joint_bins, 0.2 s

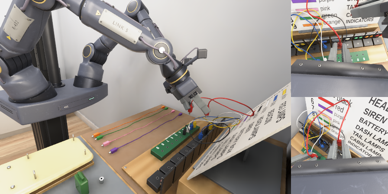R joints -18 59 2 65 -33 19 12, 725 35 209, 64 31 -70, 44 -90 0, 11. L joints -3 45 2 90 -12 5 -19, 663 108 174, 64 -31 -71, -44 -90 0, 11. Torso joints 506. Base. Camera 760 -419 382, -45 83 -34, 86 50 7

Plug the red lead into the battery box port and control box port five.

122 129 117 140 126 114 138 0 135 142 127 137 125 104 125 0 128 128 128 128
